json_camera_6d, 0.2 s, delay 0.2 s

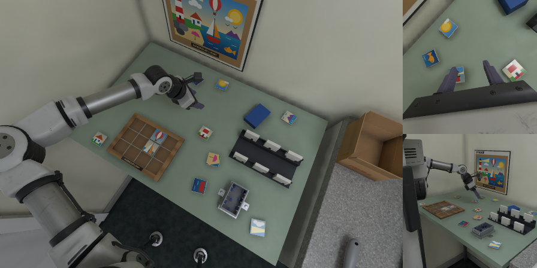R -18 -135 741, 48 9 87, 46 82 -33, 60. Base. Camera 1561, -1 -36 -93
{"arm": {"position": [-0.018, -0.135, 0.741], "rotation": [0.749, -0.562, -0.350, 0.461, 0.822, -0.335], "gripper": 0.060}, "base": [0.000, 0.000, 0.000]}

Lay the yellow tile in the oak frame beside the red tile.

{"arm": {"position": [0.049, -0.198, 0.774], "rotation": [0.560, -0.804, -0.201, 0.765, 0.595, -0.248], "gripper": 0.060}, "base": [0.000, 0.000, 0.000]}
